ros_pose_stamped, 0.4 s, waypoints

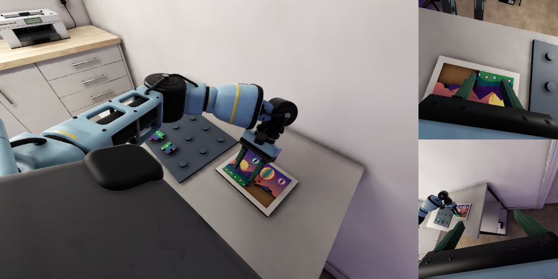R 360 -377 356, 62 46 -63, 31 -89 -34, 110. L 473 197 46, -55 4 -83, 7 100 0, 54. Base. Head 44 45. Camera 168 56 503, 51 49 -71, 70 -72 0
right_pose: {position: {x: 0.3599, y: -0.3772, z: 0.3560}, orientation: {x: -0.900, y: -0.082, z: -0.364, w: 0.223}}
right_gripper: {position: 0.1100}
left_pose: {position: {x: 0.4730, y: 0.1971, z: 0.0462}, orientation: {x: -0.035, y: -0.957, z: -0.008, w: 0.289}}
left_gripper: {position: 0.0537}
base: {forward: 0.0000, left: 0.0000, turn_left: 0.000}
head: {pan: 0.769, tilt: 0.784}

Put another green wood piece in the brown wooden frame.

right_pose: {position: {x: 0.3597, y: -0.3769, z: 0.3561}, orientation: {x: -0.900, y: -0.082, z: -0.365, w: 0.223}}
left_pose: {position: {x: 0.4708, y: 0.2235, z: 0.0592}, orientation: {x: 0.170, y: -0.942, z: 0.051, w: 0.284}}
base: {forward: -0.0001, left: 0.0001, turn_left: 0.000}
